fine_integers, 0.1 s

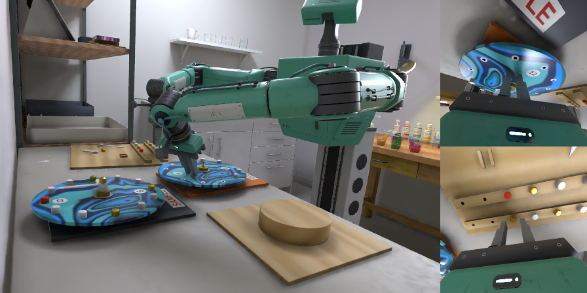R 570 -330 55, 0 0 -100, -8 -100 0, 30. L 595 46 52, -46 -26 -85, 50 -87 0, 13. Base. Camera 962 800 292, -51 -84 -19, -86 50 8
57027,-32951,5538,-31357,1282,73,2988,59460,4564,5158,27927,7435,-8096,1259,0,0,0

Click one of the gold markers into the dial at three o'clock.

57034,-32810,5488,-31359,1284,88,2988,59429,4540,4480,27952,7449,-8046,1270,19,-10,2
